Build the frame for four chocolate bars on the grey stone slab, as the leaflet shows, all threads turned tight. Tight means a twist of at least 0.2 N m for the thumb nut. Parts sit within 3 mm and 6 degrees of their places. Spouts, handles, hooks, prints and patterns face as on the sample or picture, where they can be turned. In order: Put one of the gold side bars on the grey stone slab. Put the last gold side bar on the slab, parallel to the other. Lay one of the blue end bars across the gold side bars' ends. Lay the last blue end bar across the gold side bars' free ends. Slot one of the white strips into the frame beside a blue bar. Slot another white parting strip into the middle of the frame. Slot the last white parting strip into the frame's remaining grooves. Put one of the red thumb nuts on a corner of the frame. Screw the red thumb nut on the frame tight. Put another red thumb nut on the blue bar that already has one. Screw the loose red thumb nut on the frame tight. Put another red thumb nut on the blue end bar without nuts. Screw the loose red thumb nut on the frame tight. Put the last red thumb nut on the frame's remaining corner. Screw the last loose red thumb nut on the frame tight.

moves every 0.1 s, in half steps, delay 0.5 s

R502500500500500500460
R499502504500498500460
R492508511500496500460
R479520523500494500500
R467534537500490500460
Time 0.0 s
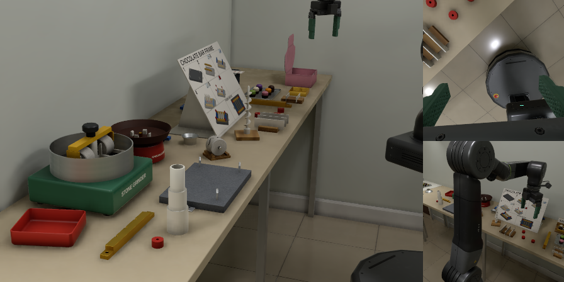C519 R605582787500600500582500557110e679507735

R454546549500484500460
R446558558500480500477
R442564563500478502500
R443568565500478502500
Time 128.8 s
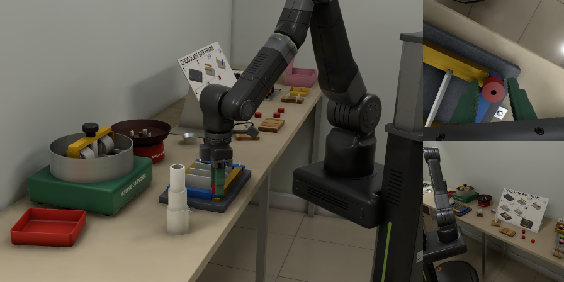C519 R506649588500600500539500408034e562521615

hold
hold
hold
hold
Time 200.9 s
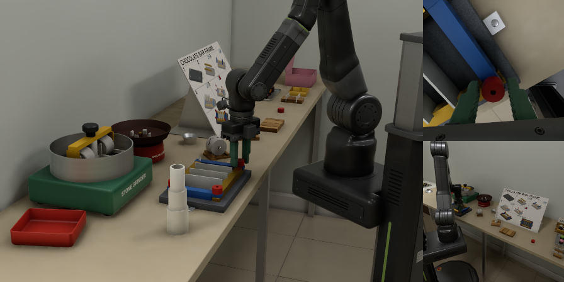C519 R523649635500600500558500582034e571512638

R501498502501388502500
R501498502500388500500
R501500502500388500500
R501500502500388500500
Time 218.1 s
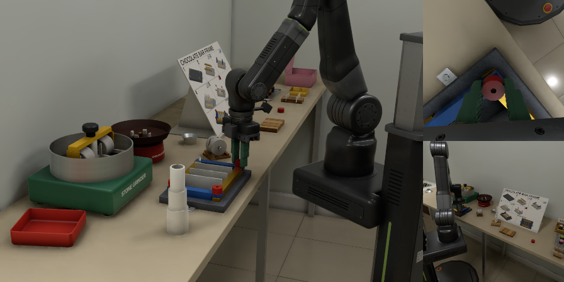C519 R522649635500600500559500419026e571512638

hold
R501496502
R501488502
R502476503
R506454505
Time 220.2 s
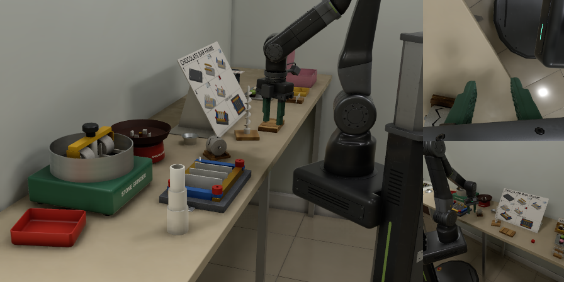C519 R552631683499600499572500431041e607505652

R530508608502488499500
R528508609502488499500
R528508609502490499500
R525510609502490499500
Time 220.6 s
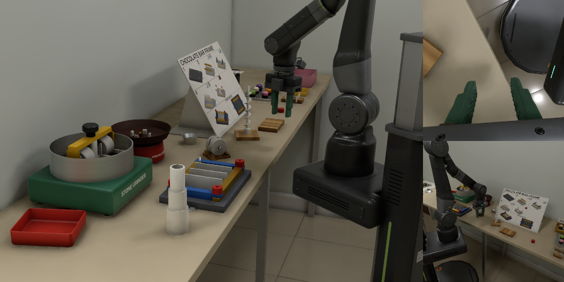C519 R560632706499600499577500437041e599505656

R523512608502490499500
R519512610503488501500
R516514610503488501500
R513516608502490499500
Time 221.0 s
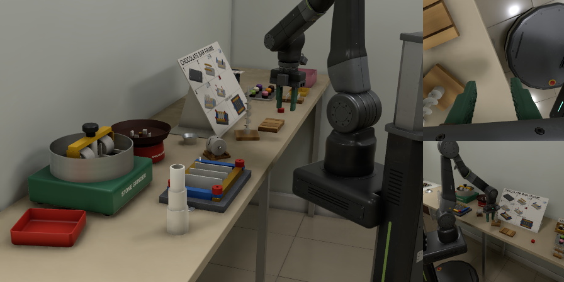C519 R567633728500600499582500443041e591507670

R508516608502490499500
R505518608502490499500
R503518607502490499500
R501520605500490500500
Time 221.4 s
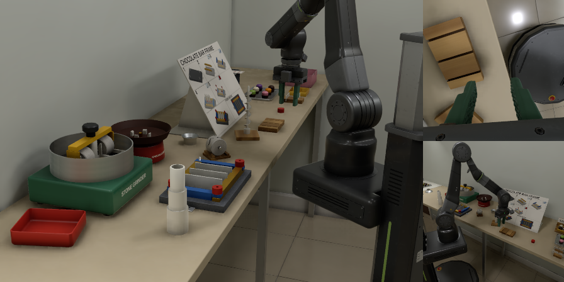C519 R571636752499600500587500450041e587512687

R499520605501488502500
R496522604503488501500
R496520602503490501500
R496518590502492499500
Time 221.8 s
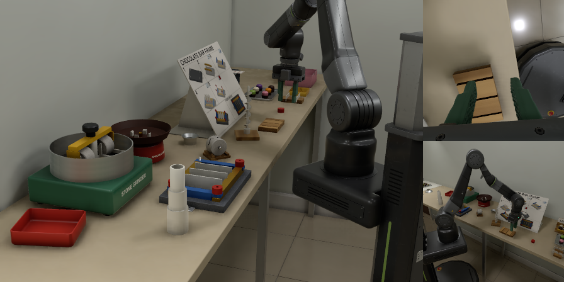C519 R572640776500600499590500457041e583521706

R497514574502492499500
R498508550
R499504527501498502500
R500500510
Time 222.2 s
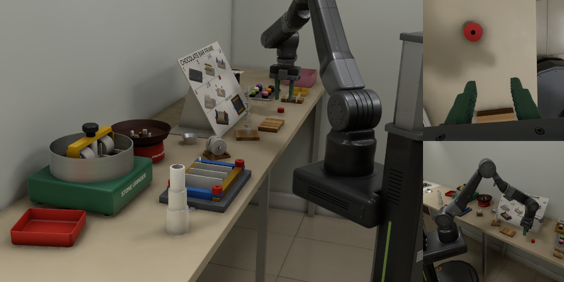C519 R572645799500600499594500465041e581534722

R499498503
R499498498
hold
hold
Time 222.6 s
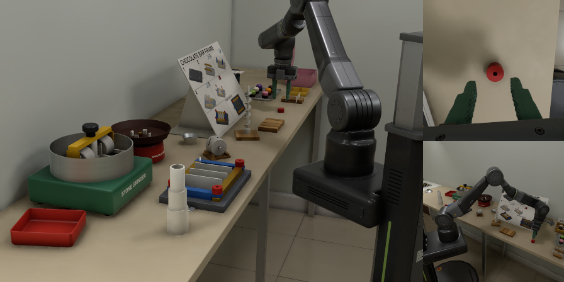C519 R571647811500600500595500468041e580543731

hold
R499498496
R498496494
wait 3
R502506496
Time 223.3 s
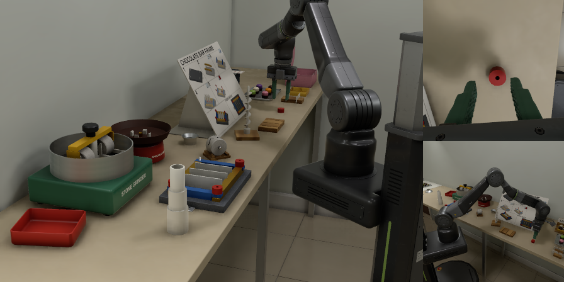C519 R571647811500600500595500468041e580543731

R503516493
R504528492
R504534492
R504538492
R502536496
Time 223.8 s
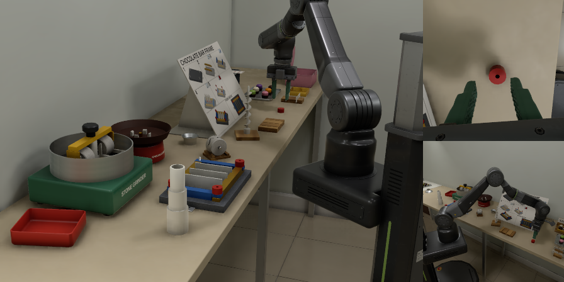C519 R571647811500600500595500468041e580543731

R499528498
R499518498
R501508497
R501502497
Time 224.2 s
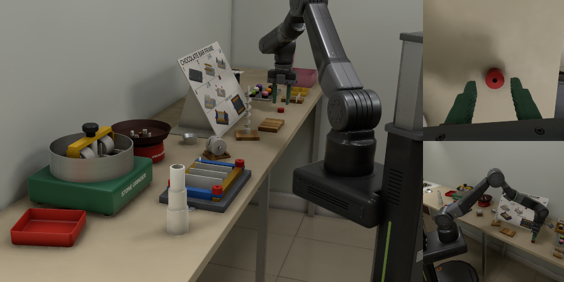C519 R572654810500600500595500468041e580545733

hold
R499498498500500500460
hold
hold
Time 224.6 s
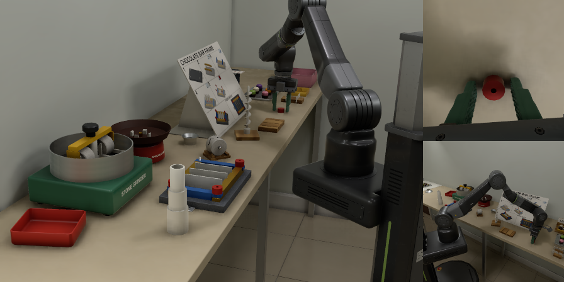C519 R572660810500600500595500468041e579547734

hold
hold
hold
hold
hold
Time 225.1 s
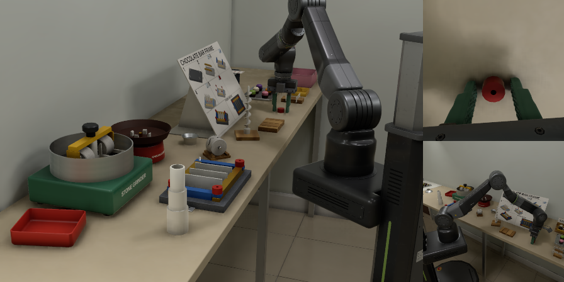C519 R572660810500600500595500468041e579547734

R501486497
R501472497
R501448497
R500428493500496500500
R496416473502484499500
R493420447500468500500
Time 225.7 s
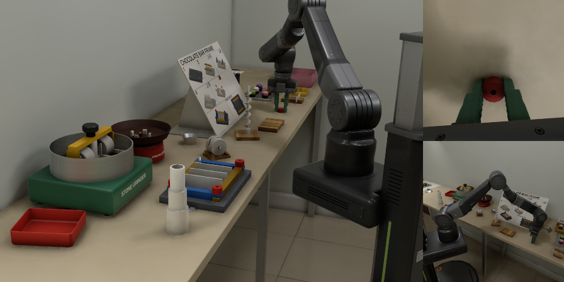C519 R572660810500600500595500468024e579547734

R490438417500448500500
R487460400500434500500
R486472391499430498500
R485474389499428498500
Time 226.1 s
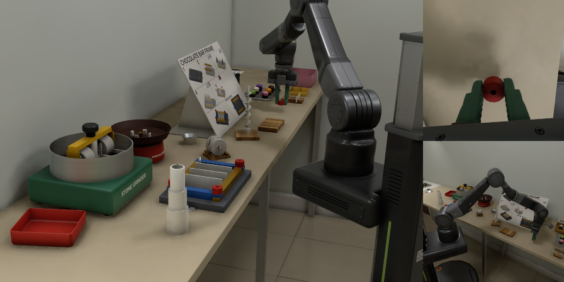C519 R572647809500600500596500471024e581539728

R485474389500428500500
R482476389500428500500
R478478389498428501500
R474482390498428501500
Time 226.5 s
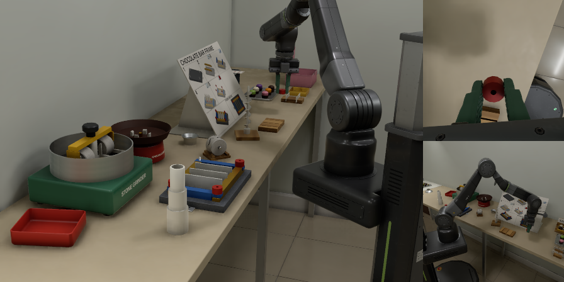C519 R570636791500600501599500512024e582525711

R472484391500428500500
R467486392500428500500
R464490394499428498500
R460494394499428498500
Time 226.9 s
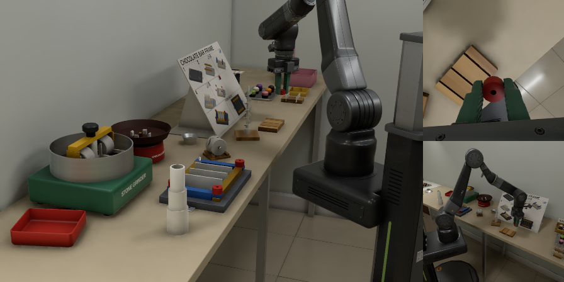C519 R566631767500600501579500562024e584515693

R456496397498428501500
R455498398498428501500
R452498397498428501500
R452498397498428501500
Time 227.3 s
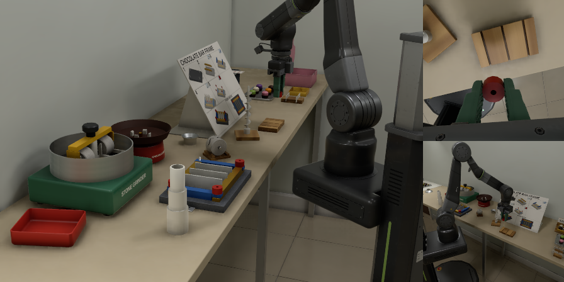C519 R559628743500600501535499594024e587509676

R450500398498428501500
R447502401498428501500
R442504404498428501500
R440506405498428501500
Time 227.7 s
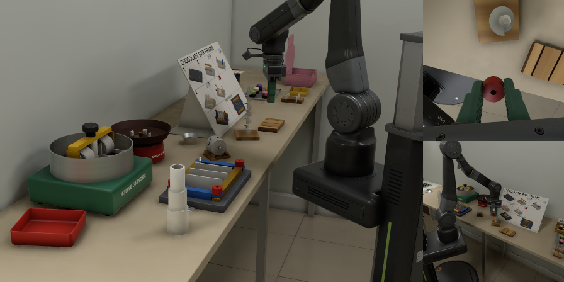C519 R550627721501600501481500598024e591507664

R436506406498428501500
R433508408498428501500
R429510410498428501500
R429510413498430501500
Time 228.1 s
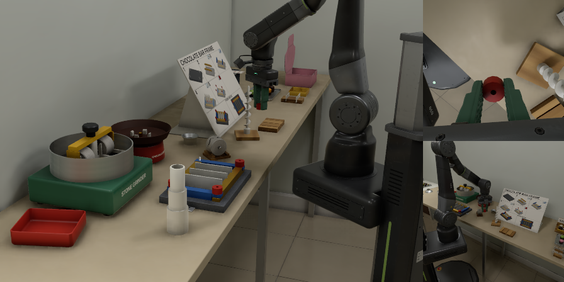C519 R539627699500600501433500574024e592506657

R425510415498430501500
R424514416498428501500
R422514417498428501500
R423514419498432501500
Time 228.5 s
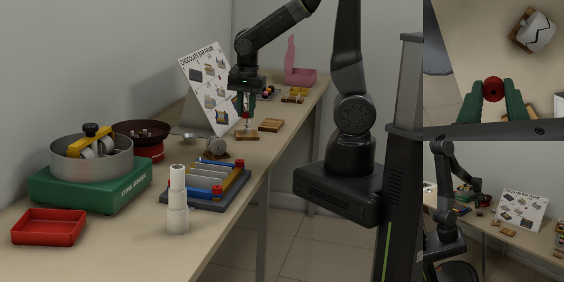C519 R525629679500600501404500528024e586507654

R433512430498440501500
R443510442498450501500
R461506461498464501500
R477504477498478501500
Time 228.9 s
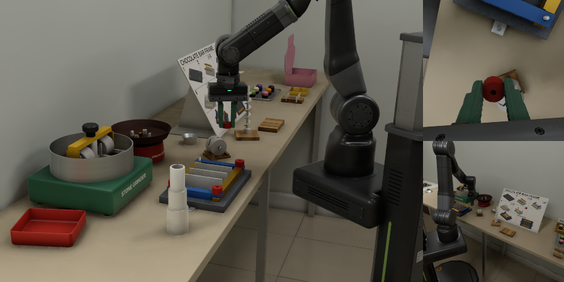C519 R510632660500600501403500475024e574510649

R490500490
R498500497500498500500
hold
hold
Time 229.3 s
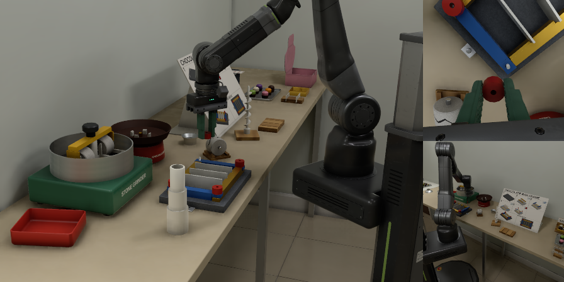C519 R496634646500600500422500437024e564513644

hold
hold
R502498503
R503500505
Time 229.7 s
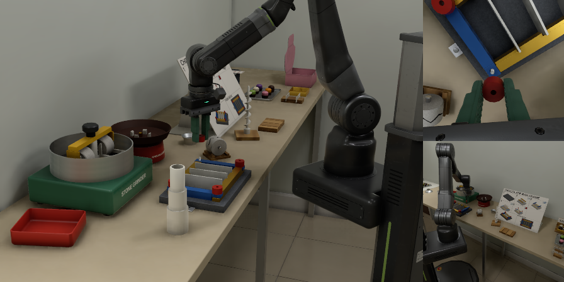C519 R494635644500600500427500432024e563514643

hold
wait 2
R501506502
R501514502
R501524502
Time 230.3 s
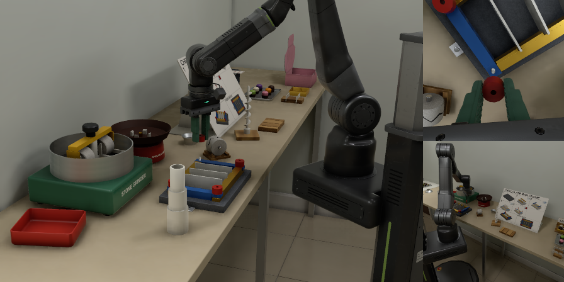C519 R494635644500600500427500432024e563514643

R501530502
R501532502
R503528501
R503524501
R503522501500492500500
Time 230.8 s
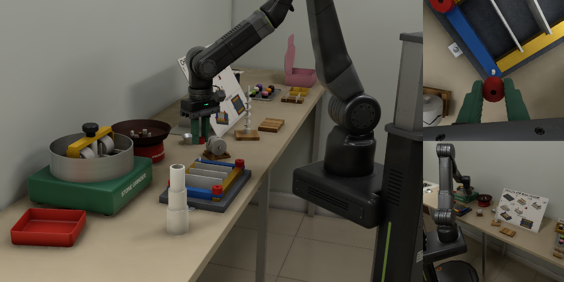C519 R494638644500600500427500432024e561515643

R500518500500454500500
R500510500501414502500
R501508502501394502500
R503506501500398500500
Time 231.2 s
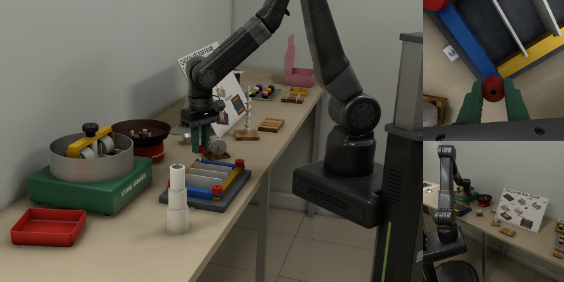C519 R494645645500600500427500432024e556517642

R503508501500436500500
R501508502498476501500
hold
hold
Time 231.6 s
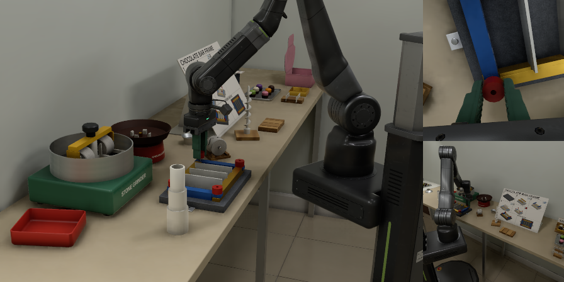C519 R494648644500600501472500404024e554518641

R503500501499548498500
R503500501499594498500
R503500501499610498500
R503500501499612498500
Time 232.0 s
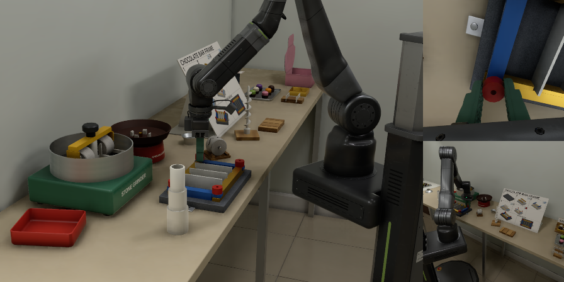C519 R494649645499600500501500400024e553519641

R503500501500612500500
R503500501500612500500
R503500501497612499500
R503500501498612501500
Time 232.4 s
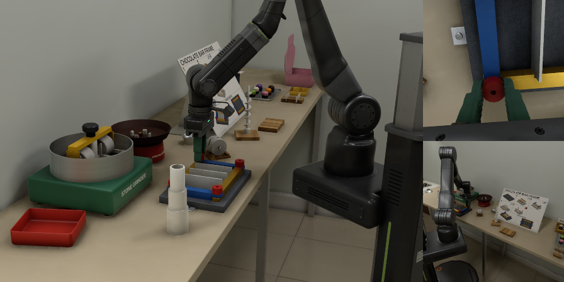C519 R494649645500600500449500414024e553519641

R503500501500612500500
R503500501500612500500
R503500501500612500500
R503500501500612500500
